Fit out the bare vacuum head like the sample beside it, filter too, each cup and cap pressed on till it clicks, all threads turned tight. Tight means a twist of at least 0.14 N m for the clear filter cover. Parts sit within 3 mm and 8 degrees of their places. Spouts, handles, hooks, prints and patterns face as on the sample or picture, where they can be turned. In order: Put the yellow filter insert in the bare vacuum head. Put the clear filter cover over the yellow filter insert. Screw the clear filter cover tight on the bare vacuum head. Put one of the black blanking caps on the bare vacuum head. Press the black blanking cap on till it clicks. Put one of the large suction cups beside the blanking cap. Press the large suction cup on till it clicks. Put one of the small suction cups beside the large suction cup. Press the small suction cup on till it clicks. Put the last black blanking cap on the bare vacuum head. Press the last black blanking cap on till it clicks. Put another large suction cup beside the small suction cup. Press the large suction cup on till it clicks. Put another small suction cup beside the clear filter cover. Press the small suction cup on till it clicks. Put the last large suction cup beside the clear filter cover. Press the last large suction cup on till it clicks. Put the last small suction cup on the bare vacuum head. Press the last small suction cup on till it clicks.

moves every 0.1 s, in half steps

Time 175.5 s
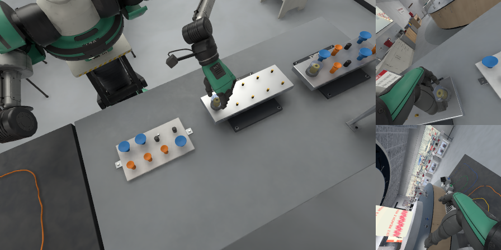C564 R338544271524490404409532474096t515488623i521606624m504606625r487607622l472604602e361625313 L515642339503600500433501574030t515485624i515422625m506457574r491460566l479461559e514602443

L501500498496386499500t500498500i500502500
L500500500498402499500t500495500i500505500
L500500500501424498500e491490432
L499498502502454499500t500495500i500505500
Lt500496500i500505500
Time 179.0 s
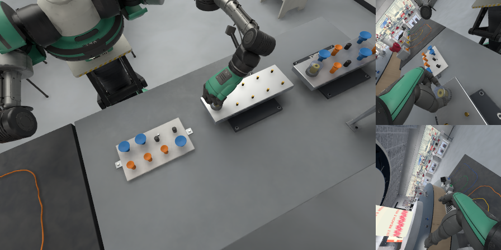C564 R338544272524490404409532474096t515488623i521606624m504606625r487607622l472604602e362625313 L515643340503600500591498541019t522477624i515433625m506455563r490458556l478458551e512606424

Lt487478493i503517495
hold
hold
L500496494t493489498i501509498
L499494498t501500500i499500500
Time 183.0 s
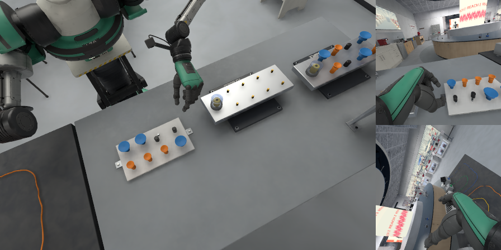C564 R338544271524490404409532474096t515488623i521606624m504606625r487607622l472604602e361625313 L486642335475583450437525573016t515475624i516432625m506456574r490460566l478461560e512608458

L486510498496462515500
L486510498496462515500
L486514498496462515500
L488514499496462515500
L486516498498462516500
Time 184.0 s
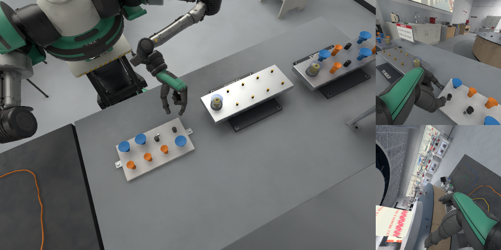C564 R338544271524490404409532474096t515488623i521606624m504606625r487607622l472604602e361625313 L479650334493575434402506517016t515475624i516432625m506456574r490460566l478461560e513616435

L490518499499470512500
L492516500500476508500
L494514500498482506500
L496514499
L498516499499498502500
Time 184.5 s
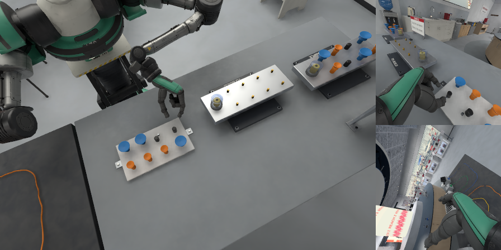C564 R338544271524490404409532474096t515488623i521606624m504606625r487607622l472604602e361625313 L478654334499574433400500501016t515475624i516432625m506456574r490460566l478461560e511620427

L500510500
hold
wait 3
L500506492
L498512483
L497520472
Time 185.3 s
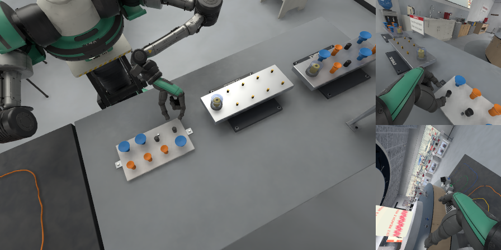C564 R338544271524490404409532474096t515488623i521606624m504606625r487607622l472604602e361625313 L478656332499574433400500501016t515475624i516432625m506456574r490460566l478461560e511621426

L498524467
L498524467
L499520473t500498500i499501500e492504475
L499514481t500495500i499503500
L501508488
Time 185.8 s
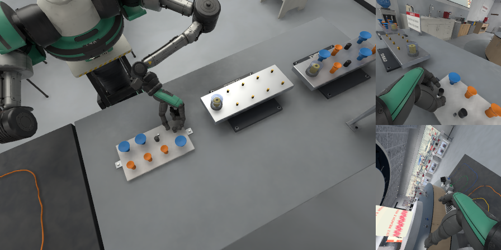C564 R338544271524490404409532474096t515488623i521606624m504606625r487607622l472604602e361625313 L478661325499574433400500501013t515473624i515433625m506456574r490460566l478461560e509623420

Lt500496500i500504500
Lt500497500i501504500
Lt500497500
Lt499497500i500504500
Lt500497500
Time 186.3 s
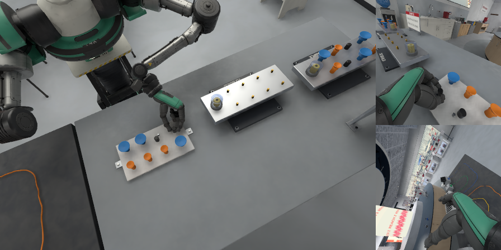C564 R338544271524490404409532474096t515488623i521606624m504606625r487607622l472604602e361625313 L478662324499574433400500501005t515468624i516438625m506456574r490460566l478461560e509623419

Lt500497500i500504500
L500494500t500498499i500502499
L500490500t500493498i501507498m500500498r500500498l501499498
L500482500t501487496i502512496m500500497r500500497
L500476500i502512496m500500497l501500497
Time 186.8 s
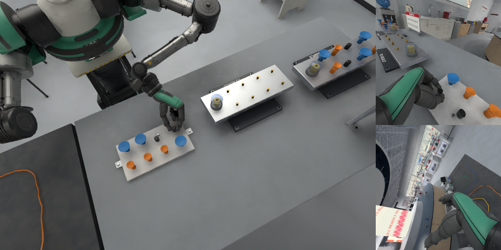C564 R338544271524490404409532474096t515488623i521606624m504606625r487607622l472604602e361625313 L478660324499574433400500502003t515466624i516440625m507456573r490460565l479460558e509623419

L500474500t502486496i502513496m500500497r500500497l501500497
L500478500m500500497r500500497
L498486501m500500497r500500497l500500498
Lm500500497r500500497l500500498
hold
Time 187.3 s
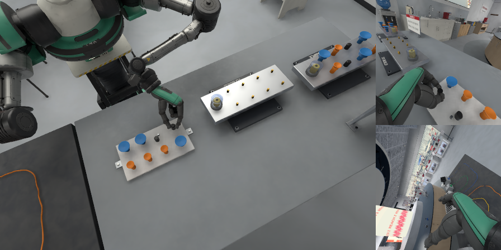C564 R338544271524490404409532474096t515488623i521606624m504606625r487607622l472604602e361625313 L478656324499574433400500501002t515466624i516440625m507456568r490460560l479460555e509622419

Lm500500497r500499497l500499498
hold
L504494501m500500497l500499498
L510484503m500500497r499499498
L521466507500498500500
L532446512500496500500e511470521
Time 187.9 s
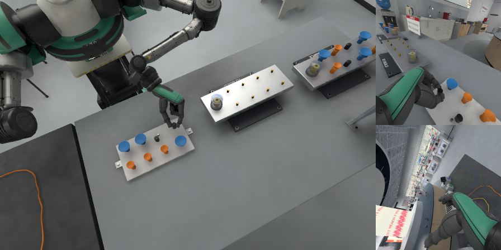C564 R338544271524490404409532474096t515488623i521606624m504606625r487607622l472604602e361625313 L479653325499574433400500501002t515466624i516440625m507456563r490458557l479459552e510620420

L551430519501494498500t501487496m500499499r500498499l500499499e516460535
L568420524501494498500
L583426530501494498500
L597438533500494500500
L606460536501494498500
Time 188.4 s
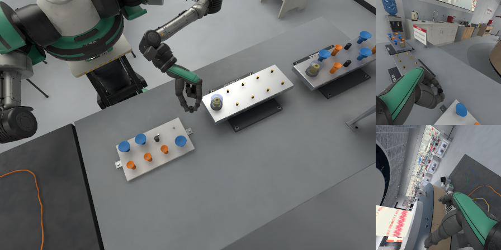C564 R338544271524490404409532474096t515488623i521606624m504606625r487607622l472604602e361625313 L497636331503574433400501496003t515466624i516440625m507455562r490457556l478458551e514612434

L612476537499492498500e503480583
L612490539
L614496540500494500500
L614500540500494500500
L614500538501492498500
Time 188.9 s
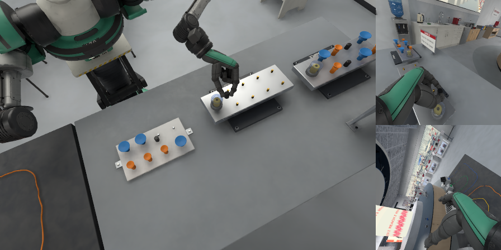C564 R338544271524490404409532474096t515488623i521606624m504606625r487607622l472604602e361625313 L523633339507574433400501491003t515466624i516440625m507455562r490457556l478458551e513609453

L606510536
L591522532501496498500
L568534524498496499500
L542544515
L519544507
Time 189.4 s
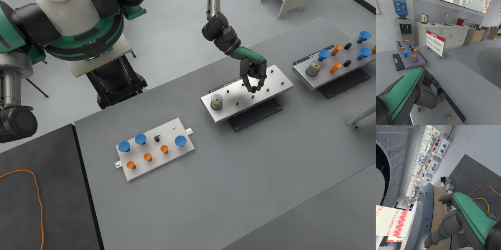C564 R338544271524490404409532474096t515488623i521606624m504606625r487607622l472604602e361625313 L546639347510574433401502487003t515466624i516440625m507455562r490457556l478458551e511609461

L506532502
L502516501
L500506500
hold
hold
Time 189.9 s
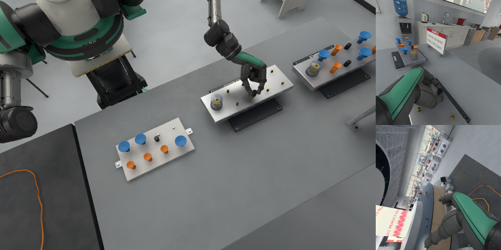C564 R338544271524490404409532474096t515488623i521606624m504606625r487607622l472604602e361625313 L547644347510574433401502487003t515466624i516440625m507455562r490457556l478458551e511610461

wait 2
L499504502
L501510502
L501514502
L500514500
L500514500
